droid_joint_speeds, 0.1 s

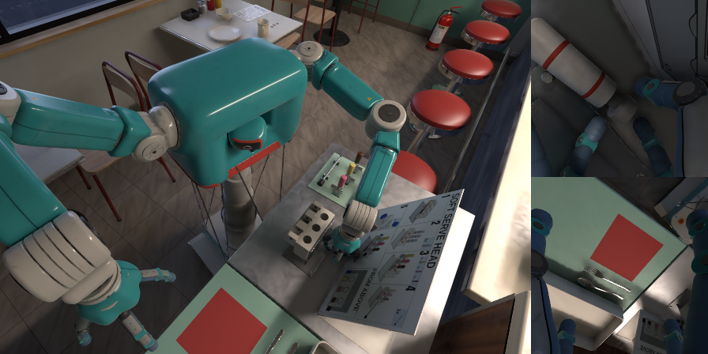R joints -7 136 8 97 -45 83 99, 359 -477 1199, 0 0 -100, 0 100 0, 126, tips 0 -73 123, 72 0 123, 0 72 123, -72 0 123. L joints 84 20 -91 72 -89 71 93, 482 32 877, -1 -1 -100, 91 42 -1, 39, tips 0 27 123, 102 0 103, 0 -26 123, -27 0 123. Torso joints 490. Base. Camera 578 -403 1699, -44 43 -79, 66 75 4

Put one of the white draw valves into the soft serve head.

[0.00, 0.00, 0.00, 0.00, 0.00, 0.00, 0.00, 0.00, 0.000, 0.000, 0.000, 0.000, 0.000, 0.000, 0.000, 0.000, 0.000, 0.000, 0.000, 0.000, 0.00, 0.00, 0.00, 0.00, 0.00, 0.00, 0.00, 0.70, 0.000, 0.000, 0.000, 0.000, 0.000, 0.000, 0.000, 0.000, 0.000, 0.000, 0.000, 0.000, 0.000, 0.000, 0.000, 0.00]
